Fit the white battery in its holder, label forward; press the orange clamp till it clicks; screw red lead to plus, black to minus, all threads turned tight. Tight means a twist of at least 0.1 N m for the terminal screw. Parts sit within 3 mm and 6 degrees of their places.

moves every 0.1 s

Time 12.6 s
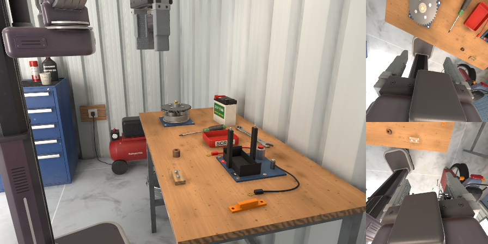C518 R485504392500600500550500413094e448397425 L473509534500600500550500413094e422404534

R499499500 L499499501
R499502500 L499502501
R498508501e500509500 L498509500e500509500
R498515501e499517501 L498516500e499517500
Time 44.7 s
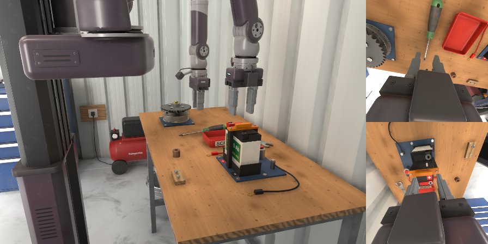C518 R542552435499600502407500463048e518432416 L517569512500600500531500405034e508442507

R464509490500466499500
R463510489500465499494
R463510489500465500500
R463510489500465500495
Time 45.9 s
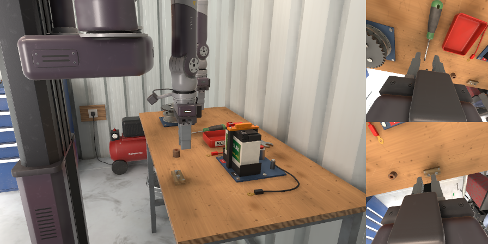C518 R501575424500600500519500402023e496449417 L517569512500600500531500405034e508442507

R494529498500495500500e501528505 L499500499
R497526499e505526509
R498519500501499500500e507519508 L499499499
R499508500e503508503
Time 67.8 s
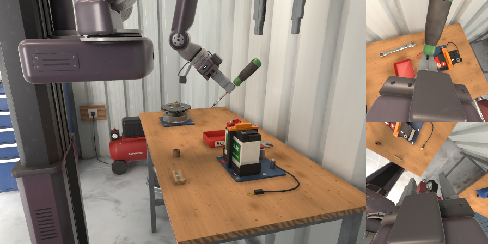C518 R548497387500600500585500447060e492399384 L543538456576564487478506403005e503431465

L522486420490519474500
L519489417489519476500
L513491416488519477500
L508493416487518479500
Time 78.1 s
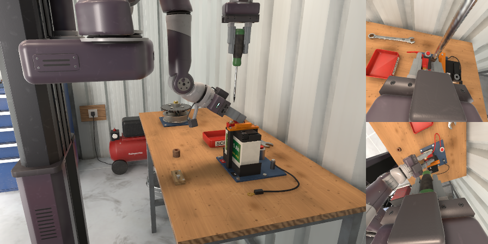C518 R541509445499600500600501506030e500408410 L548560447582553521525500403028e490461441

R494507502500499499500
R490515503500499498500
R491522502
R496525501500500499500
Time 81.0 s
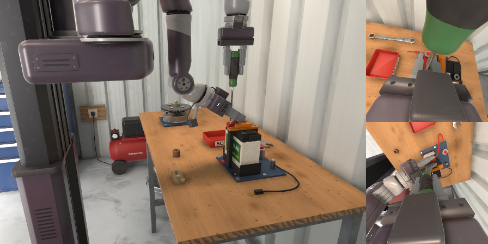C518 R539524446500600499600500507030e505415416 L548560447582554521525500403021e490461441

R505500500
R500501500
R496503500
hold
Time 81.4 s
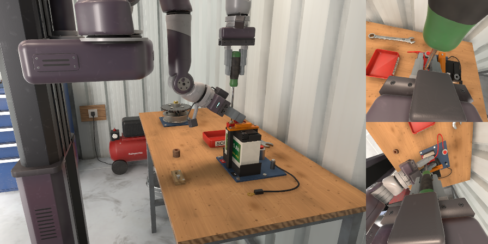C518 R540525446500600499600500507030e505415416 L548560447582554521525500403021e490461441

hold
hold
R498501499500524500500
R498501499499549500500
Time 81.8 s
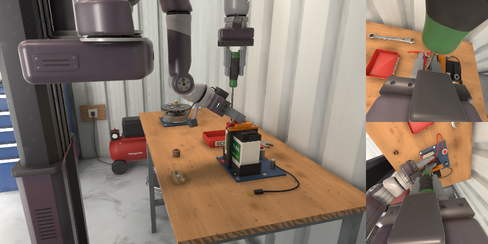C518 R539525446501600500600499496030e505415416 L548560447582554521525500403021e490461441

R498501500499561500500
R498501499500562500500
R498501499500562500500
R498501499500562500500
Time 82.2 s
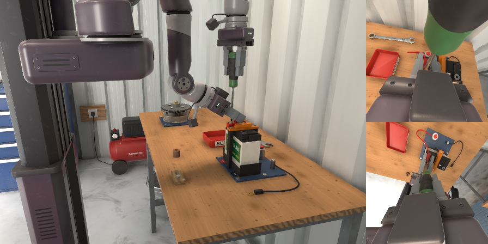C518 R539525446501600499569498428030e505415416 L548560447582554521525500403021e490461441

R498501500500562500500
R498501500500562500500
R498501500500562500500
R498501500501562500500
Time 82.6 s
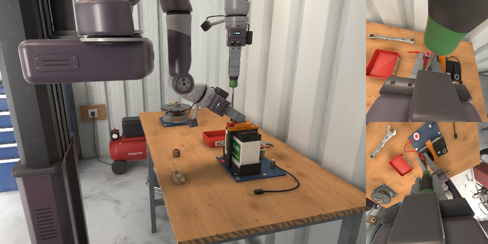C518 R539525446500600498489498401030e505416417 L548560447582554521525500403021e490461441

R498501500501562500500
R498501500501562500500
R498501500501562500500
R498501501501557500500
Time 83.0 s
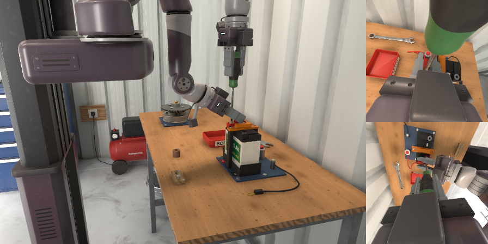C518 R539525446499600500411499455030e505415416 L548560447582554521525500403021e490461441

R498498501500533501500
R499495501501508501500
hold
R498497499500498500500
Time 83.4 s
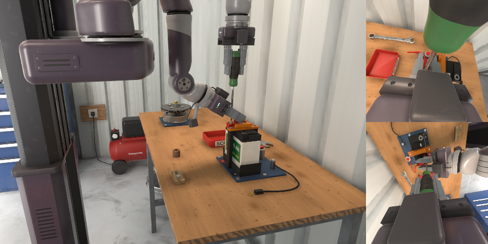C518 R539524446499600501402499480030e505415415 L548560447582554521525500403021e490461441

hold
hold
hold
R500499500500475500500
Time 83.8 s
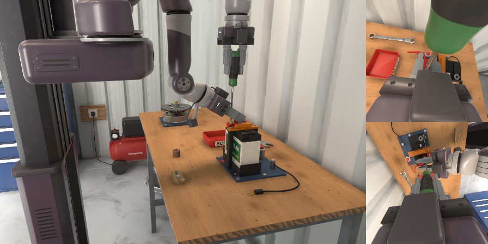C518 R539524446499600500402499479030e505415415 L548560447582554521525500403021e490461441

R499499500500450500500
R499499500500439500500
R499498500500438500500
R499499500500438501500
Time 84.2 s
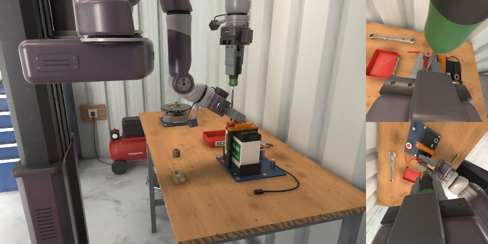C518 R539524446499600499446499416030e505415416 L548560447582554521525500403021e490461441

R499499500500438501500
R500499500500438501500
R500499500500438500500
R500499500500437500500
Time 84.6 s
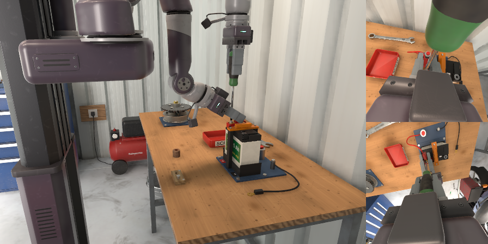C518 R539524446499600498531499405030e505415416 L548560447582554521525500403021e490461441

R499499500500437500500
R499499500500437500500
R499499500500438501500
R499499500500438501500
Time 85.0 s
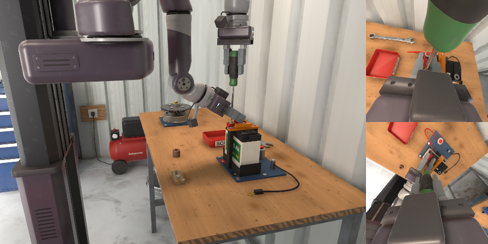C518 R539524446501600498594499465030e504415416 L548560447582554521525500403021e490461441

R500500500500442500500
R499500500500462500500
R499499500500485500500
hold
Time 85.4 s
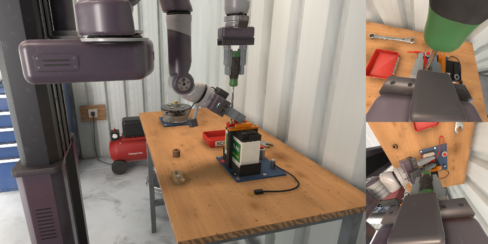C518 R539524446501600499598499520030e505415416 L548560447582554521525500403021e490461441

hold
R499501500501500500500
R499502500501499499500
R497501499
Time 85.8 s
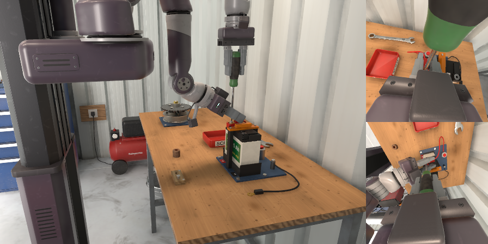C518 R539525446501600500598499521030e505415416 L548560447582554521525500403021e490461441

R495501499
R494501499
R493501498
R497502499
